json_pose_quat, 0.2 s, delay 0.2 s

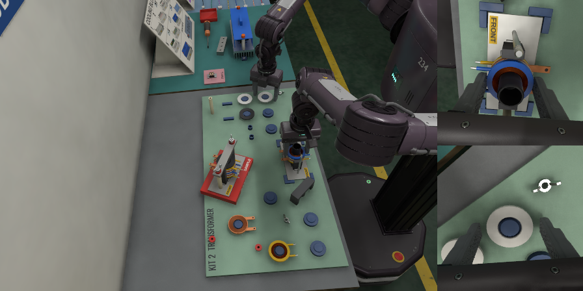R 442 -297 814, 0 0 -100, -87 49 0, 73. L 385 4 848, 0 0 -100, 100 1 0, 57. Base. Camera 587 587 1659, 4 -61 -79, -100 4 -9
{"right": {"position": [0.442, -0.297, 0.814], "rotation": [0.000, 0.504, -0.864, 0.001], "gripper": 0.073}, "left": {"position": [0.385, 0.004, 0.848], "rotation": [0.001, 0.704, 0.710, 0.000], "gripper": 0.057}, "base": [0.000, 0.000, 0.000]}

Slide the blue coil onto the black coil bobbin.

{"right": {"position": [0.442, -0.296, 0.814], "gripper": 0.048}, "left": {"position": [0.385, 0.003, 0.849], "rotation": [0.000, 0.704, 0.710, 0.000], "gripper": 0.070}}
